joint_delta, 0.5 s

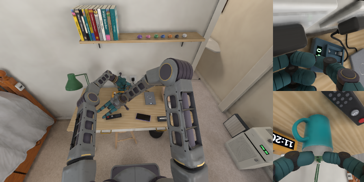R joints -16 51 3 107 -31 -5 -98, 750 204 105, 40 51 -76, -79 62 0, 17, tips 0 -24 208, 37 164 207, 0 21 211, -37 164 206. L joints 12 81 25 33 -7 55 69, 1020 38 53, 24 -59 -77, -28 -80 53, 0, tips 0 0 232, 37 -18 173, 0 -18 174, -37 -18 173. Torso joints 33. Camera 58 -3 987, 69 -3 -72, -5 -100 0

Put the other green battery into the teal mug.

R508436519519500567516533t500482505i500500500m500519506r500499501 L450433418607455422619500t500497499i500500500m500500500r500500500
